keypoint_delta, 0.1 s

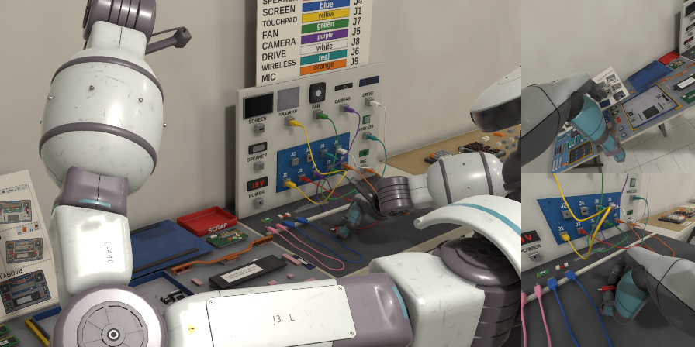R 225 887 1783, -54 83 15, 25 -2 97, 8, tips 25 38 133, 26 79 135, 9 54 92. L -241 405 1096, 0 100 0, 63 0 -78, 119, tips 21 14 152, 30 -130 154, 6 -130 154. Base. Camera 887, 1 38 93, 100 -1 0

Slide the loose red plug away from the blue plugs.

R500500500499501496501501504t500497501i500499500m500500500 L500500500 B500500500
